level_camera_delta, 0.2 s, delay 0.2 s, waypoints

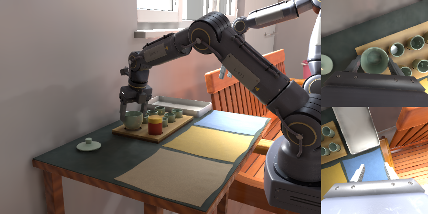R 291 228 1362, -19 97 17, 69 1 72, 58. L -104 342 1120, -17 96 23, 81 0 59, 77. Base. Camera 411, 0 27 96, 100 0 0

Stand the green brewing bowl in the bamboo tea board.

R500500499500500500500 L500508499501500500495 B501499500
